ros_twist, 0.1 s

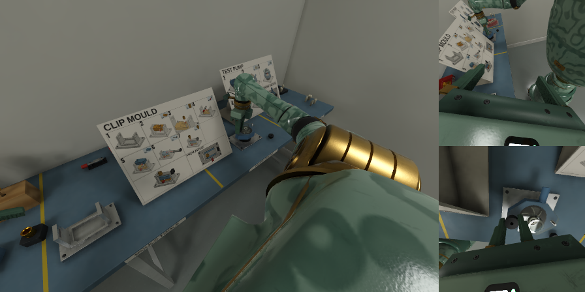R 375 -616 85, 1 0 -100, 8 -100 0, 25. L 382 53 279, -29 -84 -46, -81 47 -35, 110. Base. Camera 102 -68 552, 42 -59 -69, -82 -58 0

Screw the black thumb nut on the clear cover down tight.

right_twist: {linear: {x: 0.000, y: 0.000, z: 0.000}, angular: {x: 0.00, y: 0.00, z: -0.61}}
right_gripper: {position: 0.000}
left_twist: {linear: {x: 0.000, y: 0.000, z: 0.000}, angular: {x: 0.00, y: 0.00, z: 0.00}}
left_gripper: {position: 0.110}
cmd_vel: {linear: {x: 0.000, y: 0.000}, angular: {z: 0.00}}
